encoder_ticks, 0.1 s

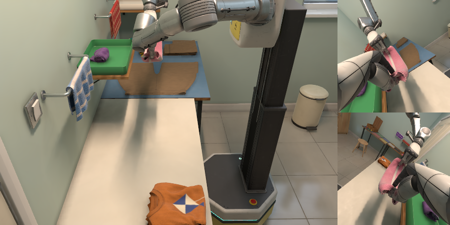R joints 117 55 -143 122 41 19 41, 520 -76 430, 0 15 -99, 0 99 15, 0, tips 17 40 134, 17 62 134, 7 48 68, -11 46 60. L joints 88 69 -106 109 -32 31 103, 519 112 431, 0 -16 -99, 0 99 -16, 0, tips 17 -41 133, 17 -62 134, 7 -48 68, -11 -47 60. Torso joints 943. Base. Camera 449 1387 984, 0 -82 -57, -100 1 -1
3376,2676,426,3437,2515,2262,2511,0,17,40,134,17,62,134,7,48,68,-11,46,60,3053,2833,840,3289,1682,2402,3222,0,17,-41,133,17,-62,134,7,-48,68,-11,-47,60,943,0,0,2048

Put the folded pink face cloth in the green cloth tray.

3378,2675,424,3436,2515,2265,2512,0,18,55,128,19,48,129,7,48,68,-11,45,61,3054,2832,840,3288,1682,2403,3223,0,18,-54,128,20,-49,129,7,-48,68,-11,-46,61,943,0,0,2048
